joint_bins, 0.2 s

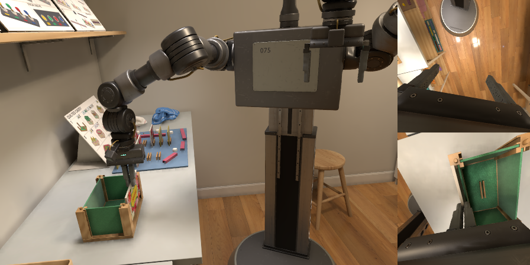R joints 100 -12 119 98 62 6 -22, 513 -409 134, 0 0 -100, 45 -89 0, 5. L joints 141 26 -99 129 -69 44 -162, 356 150 439, 0 0 -100, 0 100 0, 110. Torso joints 766. Base. Camera 1133 149 576, -84 -41 -34, -41 91 -8

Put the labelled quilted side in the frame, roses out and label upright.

125 129 129 126 127 126 130 0 128 128 128 128 128 128 128 255 128 128 128 128
